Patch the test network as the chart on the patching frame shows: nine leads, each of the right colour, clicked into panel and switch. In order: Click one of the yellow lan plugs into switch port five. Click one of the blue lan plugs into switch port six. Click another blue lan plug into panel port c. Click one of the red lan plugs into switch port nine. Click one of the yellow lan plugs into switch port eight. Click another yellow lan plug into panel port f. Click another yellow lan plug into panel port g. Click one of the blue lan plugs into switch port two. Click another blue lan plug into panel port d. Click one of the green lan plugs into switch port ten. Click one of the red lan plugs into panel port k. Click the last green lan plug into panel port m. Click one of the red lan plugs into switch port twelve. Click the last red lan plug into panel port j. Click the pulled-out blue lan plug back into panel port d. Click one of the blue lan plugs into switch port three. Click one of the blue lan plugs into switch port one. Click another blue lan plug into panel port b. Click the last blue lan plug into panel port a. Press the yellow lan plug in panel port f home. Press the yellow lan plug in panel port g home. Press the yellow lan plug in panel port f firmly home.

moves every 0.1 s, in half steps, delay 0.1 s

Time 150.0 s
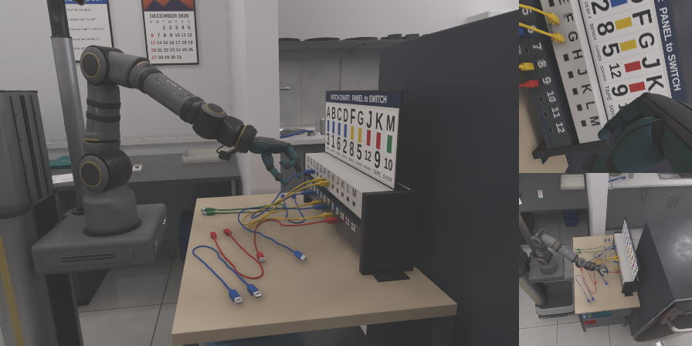C514 R517548435544584469590461522013t513522605i513557605m505537562e406487468

R461446497610582474500e425498483
R459470498614576479500e430502468
R460492503609568485500e441506459
R464510507601558492500e452508457
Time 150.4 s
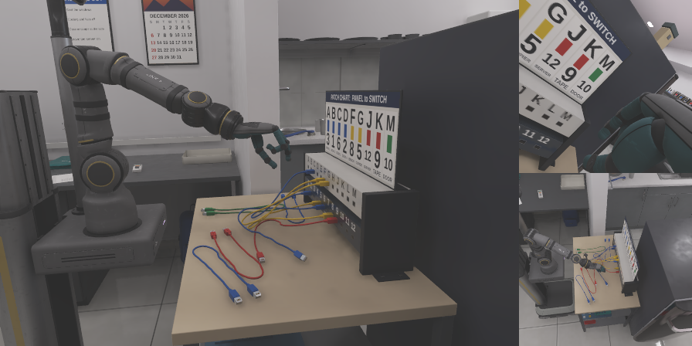C514 R511542435548588497581454465013t513522605i513557605m505537562e397486466

R469520510590548497500e463510458
R476524512572536501500
R485520510552524502500
R492514507531514502500
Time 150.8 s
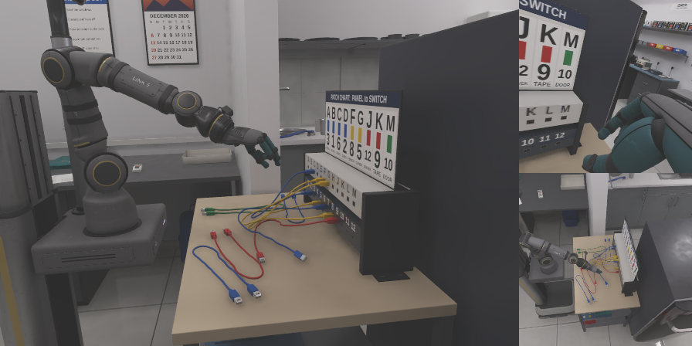C514 R507544438553581525566478428013t513522605i513557605m505537562e391488460

hold
hold
hold
hold
